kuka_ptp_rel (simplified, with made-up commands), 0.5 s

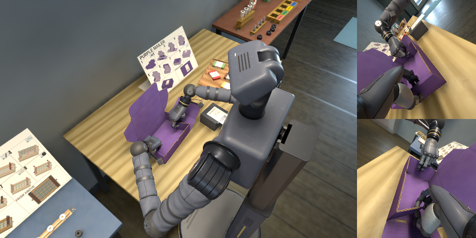R joints 10 34 -24 98 71 -71 -53, 427 -165 35, -6 9 -99, 29 96 7, 0, tips 11 35 107, 20 49 105, 7 45 62, -10 43 56, -22 42 51. L joints 19 26 -41 103 57 -67 -54, 436 45 54, 18 -5 -98, 1 100 -5, 22, tips 15 -31 123, 23 -69 125, 6 -67 124, -10 -41 62, -22 -39 56. Torso joints 787. Base. Camera -33 545 1161, 34 -53 -78, -85 -53 0

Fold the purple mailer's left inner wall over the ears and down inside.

R: PTP_REL {A1 -0.10, A2 0.05, A3 0.03, A4 0.13, A5 -0.02, A6 0.04, A7 0.03}
L: PTP_REL {A1 0.32, A2 0.56, A3 -0.30, A4 0.46, A5 -0.86, A6 -1.01, A7 0.78}
L: GRIP(0.0)
L: SET_thumb({thumb_x -0.2, thumb_y -6.4, thumb_z -1.5})
L: SET_index({index_x -0.7, index_y 5.9, index_z -0.7})
L: SET_middle({middle_x 0.2, middle_y 6.1, middle_z -1.4})
L: SET_ring({ring_x 0.1, ring_y -0.5, ring_z -1.0})
L: SET_little({little_x 0.8, little_y -1.0, little_z -1.0})
